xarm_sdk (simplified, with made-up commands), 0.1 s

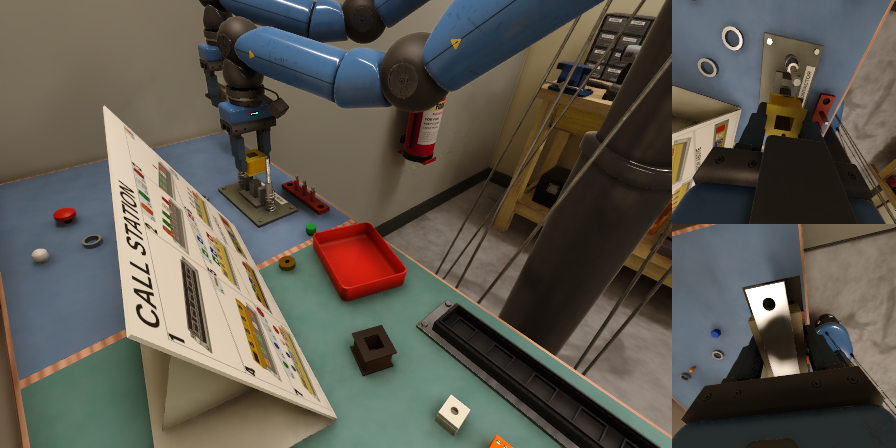R 677 -293 157, 0 0 -100, -74 -67 0, 58. L 577 -79 100, 0 0 -100, -74 -68 0, 45. Base. Camera 404 579 440, -1 -80 -60, -100 -2 5
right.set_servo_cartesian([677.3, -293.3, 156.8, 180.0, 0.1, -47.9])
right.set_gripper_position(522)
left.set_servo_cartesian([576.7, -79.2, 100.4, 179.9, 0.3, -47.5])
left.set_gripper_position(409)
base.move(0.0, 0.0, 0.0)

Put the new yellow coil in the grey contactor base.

right.set_servo_cartesian([676.7, -293.2, 158.7, 180.0, 0.0, -47.8])
right.set_gripper_position(432)
left.set_servo_cartesian([576.7, -78.6, 85.3, 180.0, 0.1, -47.4])
left.set_gripper_position(318)
